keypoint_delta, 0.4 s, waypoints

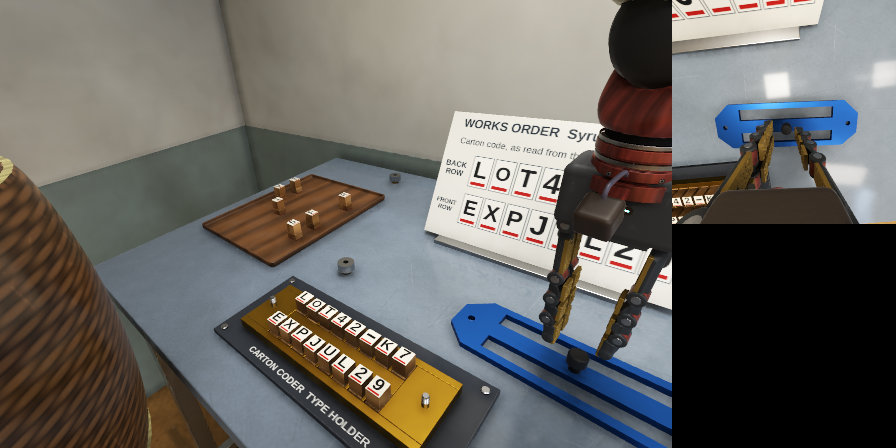R 231 303 280, -1 100 0, 69 0 -72, 34. Base. Camera 370, -4 49 87, 100 9 0

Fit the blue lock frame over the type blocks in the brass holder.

R502518496500501500500501500 B500500500
